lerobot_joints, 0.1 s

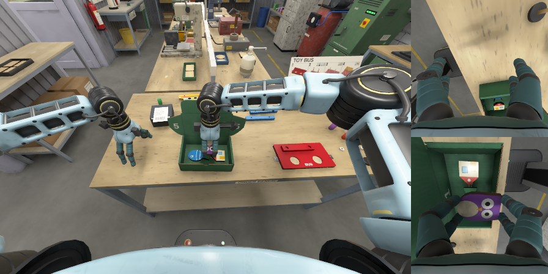R joints 103 18 -108 97 -79 75 75, 439 -15 996, 0 0 -100, -100 0 0, 66, tips 19 -40 131, 19 42 131, -19 42 131, -19 -40 131. L joints 96 66 -101 115 -91 84 35, 432 268 991, 0 0 -100, 97 -23 0, 112, tips 19 66 131, 19 -66 131, -19 -66 131, -19 66 131. Torso joints 750. Base. Head 0 52. Camera 129 1 1444, 62 0 -79, 0 -100 0
{"right_j1.pos": 102.7, "right_j2.pos": 17.9, "right_j3.pos": -107.6, "right_j4.pos": 96.7, "right_j5.pos": -79.4, "right_j6.pos": 75.4, "right_j7.pos": 75.5, "right_grip.pos": 59, "right_thumb_x.pos": 18.8, "right_thumb_y.pos": -39.6, "right_thumb_z.pos": 130.8, "right_index_x.pos": 18.6, "right_index_y.pos": 42.4, "right_index_z.pos": 131.1, "right_middle_x.pos": -18.6, "right_middle_y.pos": 42.1, "right_middle_z.pos": 131.3, "right_ring_x.pos": -18.6, "right_ring_y.pos": -39.7, "right_ring_z.pos": 131.2, "left_j1.pos": 95.6, "left_j2.pos": 65.8, "left_j3.pos": -101.1, "left_j4.pos": 114.6, "left_j5.pos": -90.7, "left_j6.pos": 83.5, "left_j7.pos": 35.3, "left_grip.pos": 100, "left_thumb_x.pos": 18.5, "left_thumb_y.pos": 66.1, "left_thumb_z.pos": 131.1, "left_index_x.pos": 18.6, "left_index_y.pos": -66.3, "left_index_z.pos": 130.8, "left_middle_x.pos": -18.6, "left_middle_y.pos": -66.2, "left_middle_z.pos": 131.0, "left_ring_x.pos": -18.6, "left_ring_y.pos": 66.5, "left_ring_z.pos": 131.2, "t1.pos": 750.4, "forward.pos": 0.0, "left.pos": 0.0, "turn_left.pos": 0.0, "pan.pos": -0.1, "tilt.pos": 51.7}

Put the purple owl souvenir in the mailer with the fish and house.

{"right_j1.pos": 102.7, "right_j2.pos": 17.9, "right_j3.pos": -107.6, "right_j4.pos": 96.6, "right_j5.pos": -79.4, "right_j6.pos": 75.4, "right_j7.pos": 75.5, "right_grip.pos": 46, "right_thumb_x.pos": 18.8, "right_thumb_y.pos": -25.8, "right_thumb_z.pos": 129.7, "right_index_x.pos": 21.6, "right_index_y.pos": 20.9, "right_index_z.pos": 129.1, "right_middle_x.pos": -15.6, "right_middle_y.pos": 20.1, "right_middle_z.pos": 129.3, "right_ring_x.pos": -15.6, "right_ring_y.pos": -19.7, "right_ring_z.pos": 128.2, "left_j1.pos": 95.6, "left_j2.pos": 65.8, "left_j3.pos": -101.1, "left_j4.pos": 114.6, "left_j5.pos": -90.7, "left_j6.pos": 83.5, "left_j7.pos": 35.3, "left_grip.pos": 100, "left_thumb_x.pos": 18.5, "left_thumb_y.pos": 65.9, "left_thumb_z.pos": 131.1, "left_index_x.pos": 18.6, "left_index_y.pos": -66.2, "left_index_z.pos": 130.9, "left_middle_x.pos": -18.6, "left_middle_y.pos": -66.2, "left_middle_z.pos": 131.1, "left_ring_x.pos": -18.6, "left_ring_y.pos": 66.0, "left_ring_z.pos": 131.2, "t1.pos": 750.5, "forward.pos": 0.0, "left.pos": -0.2, "turn_left.pos": 0.0, "pan.pos": -0.2, "tilt.pos": 51.7}
